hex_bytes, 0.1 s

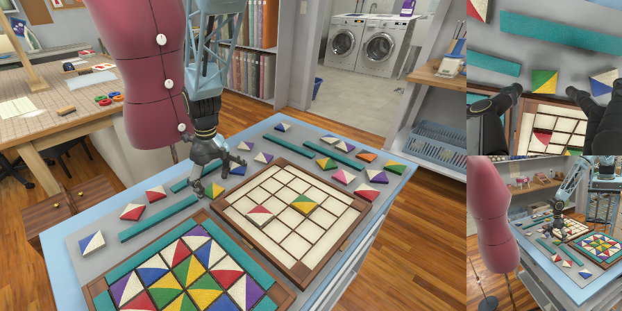R -91 506 563, 1 100 -1, 64 0 77, 85, tips 0 -55 176, 30 124 157, 0 53 178, -30 124 157. Base. Camera 563, -3 58 81, 100 5 0

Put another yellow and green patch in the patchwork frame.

80980380980080080070A800800800800800800800800800800800800800800800
